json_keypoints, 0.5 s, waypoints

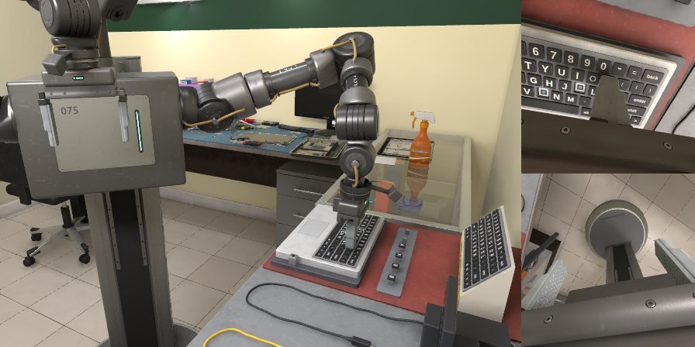R 317 2 1139, 0 0 -100, 0 -100 0, 110. L 343 535 852, 0 0 -100, 74 -68 0, 0. Base. Camera 1048 125 1304, -91 25 -33, 26 96 -1
{"right": {"points": [316.9, 1.9, 1259.2, 317.0, 66.9, 1139.2, 316.8, -63.1, 1139.2]}, "left": {"points": [343.3, 535.6, 972.2, 350.7, 528.5, 852.2, 336.0, 542.0, 852.1]}, "base": [0.0, 0.0, 0.000]}

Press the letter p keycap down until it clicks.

{"right": {"points": [316.9, 1.8, 1259.2, 317.0, 66.8, 1139.2, 316.8, -63.2, 1139.2]}, "left": {"points": [342.5, 534.8, 958.4, 350.1, 527.7, 838.5, 335.2, 541.4, 838.4]}, "base": [-0.1, 0.0, 0.000]}
